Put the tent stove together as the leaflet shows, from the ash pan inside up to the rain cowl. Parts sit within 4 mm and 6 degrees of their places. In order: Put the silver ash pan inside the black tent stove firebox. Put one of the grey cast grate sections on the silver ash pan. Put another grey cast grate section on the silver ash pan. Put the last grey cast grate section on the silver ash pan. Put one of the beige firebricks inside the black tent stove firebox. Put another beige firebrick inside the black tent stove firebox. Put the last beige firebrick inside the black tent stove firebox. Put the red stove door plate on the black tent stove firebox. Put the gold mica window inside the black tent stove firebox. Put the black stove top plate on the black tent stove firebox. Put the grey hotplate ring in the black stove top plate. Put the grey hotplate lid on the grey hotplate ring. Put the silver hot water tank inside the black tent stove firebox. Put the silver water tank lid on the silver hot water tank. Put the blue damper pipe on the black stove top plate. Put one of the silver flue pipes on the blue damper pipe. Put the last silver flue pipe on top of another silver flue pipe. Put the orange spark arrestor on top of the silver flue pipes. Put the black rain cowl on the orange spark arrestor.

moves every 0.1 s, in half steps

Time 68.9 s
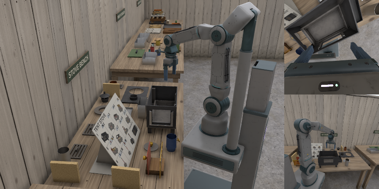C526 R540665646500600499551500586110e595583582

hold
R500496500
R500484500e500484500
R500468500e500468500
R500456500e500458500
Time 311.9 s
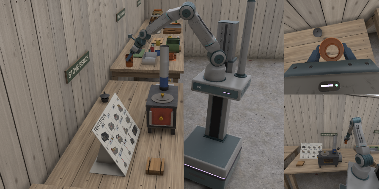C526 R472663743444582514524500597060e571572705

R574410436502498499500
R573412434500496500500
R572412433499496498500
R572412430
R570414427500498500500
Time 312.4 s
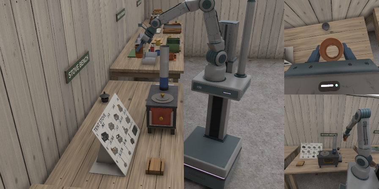C526 R491640724444582512521500598060e600559698

R567416424500496500500
R566416422
R565418421500496500500
R562418418
R560418414500498500500
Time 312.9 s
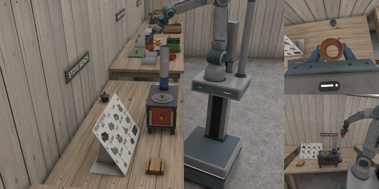C526 R508619703444582510517500598060e625556713

R559420410500498500500
R556422407500496500500
R557426404
R554432401500498500500
R550446402500498500500
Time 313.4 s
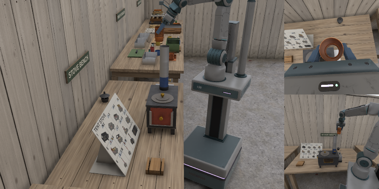C526 R523600678443582509515499599060e632556718

R543464410
R532492428499498498500
R521516450
R512530473500498500500
R504532489
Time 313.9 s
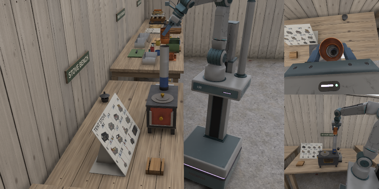C526 R530601664443582509514499599060e630556715

R502520499
hold
R500500500
R500500500
hold
hold
R501500502
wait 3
R498500501
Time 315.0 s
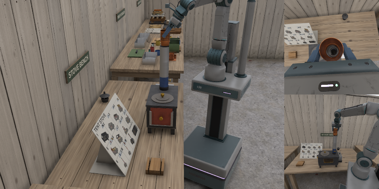C526 R530603664443582509514499599060e630556715

R497504505
R497508505
R498508504
R498508501
R500510500
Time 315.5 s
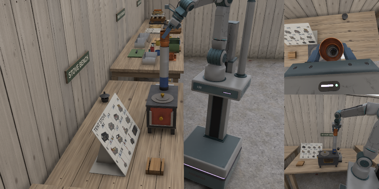C526 R529605665443582509513499599060e630556715

R500512500
R500510500
R500510500
R500510500
R500510500
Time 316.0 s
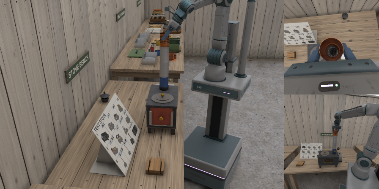C526 R529608665443582509514499599060e630556715

R501510502
R501510502
R500510500
hold
R500504500
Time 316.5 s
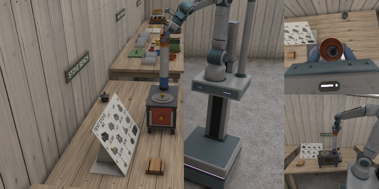C526 R529610665443582509514499599060e630556715

hold
hold
R500500500
hold
hold
hold
R500500500500500500510
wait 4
R500498500
